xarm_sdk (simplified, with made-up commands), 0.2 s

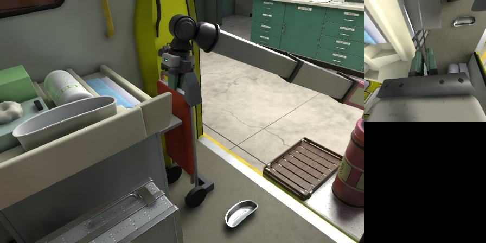R 310 997 727, 0 26 -97, -1 -97 -26, 10. Camera -340 1416 1118, 68 -46 -57, -60 -80 -8
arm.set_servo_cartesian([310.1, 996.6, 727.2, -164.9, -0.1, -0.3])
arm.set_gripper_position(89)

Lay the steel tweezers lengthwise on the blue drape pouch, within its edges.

arm.set_servo_cartesian([350.6, 1031.2, 750.3, -163.6, -0.3, -0.3])
arm.set_gripper_position(3)
